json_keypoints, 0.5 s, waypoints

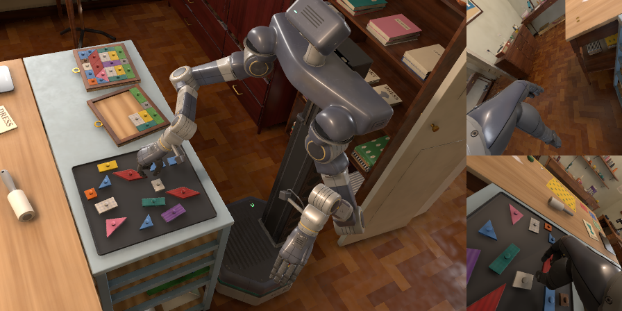R 532 -92 77, 0 0 -100, 98 -21 0, 11, tips 15 29 124, 15 65 125, 6 43 74, -10 40 66, -21 39 59. L 310 420 170, 0 0 -100, -87 -50 0, 96, tips 15 12 123, 21 -106 124, 4 -106 125, -13 -107 122, -28 -104 102. Base. Camera 848 786 1296, -39 -52 -75, -88 46 14
{"right": {"points": [532.0, -91.1, 196.7, 516.5, -88.4, 76.8, 546.6, -94.8, 76.7], "thumb": [15.3, 28.6, 123.9], "index": [15.5, 65.4, 125.1], "middle": [5.8, 43.1, 73.9], "ring": [-9.7, 40.0, 65.9], "little": [-21.0, 39.3, 59.5]}, "left": {"points": [310.3, 419.9, 289.9, 259.6, 391.2, 170.0, 360.0, 449.3, 169.8], "thumb": [15.1, 12.0, 123.1], "index": [21.1, -105.7, 124.2], "middle": [4.0, -106.2, 125.3], "ring": [-12.5, -106.9, 121.5], "little": [-28.1, -104.4, 102.2]}, "base": [0.0, 0.0, 0.000]}

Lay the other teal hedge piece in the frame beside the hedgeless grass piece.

{"right": {"points": [545.6, -17.5, 176.3, 531.2, -12.2, 56.3, 560.0, -24.0, 56.3], "thumb": [14.5, 29.1, 124.0], "index": [14.9, 65.1, 125.3], "middle": [6.2, 43.3, 73.8], "ring": [-9.8, 40.0, 65.8], "little": [-21.5, 39.4, 58.9]}, "left": {"points": [310.1, 420.7, 289.5, 259.5, 391.8, 169.6, 359.8, 449.9, 169.4]}, "base": [-0.2, -0.2, 0.000]}
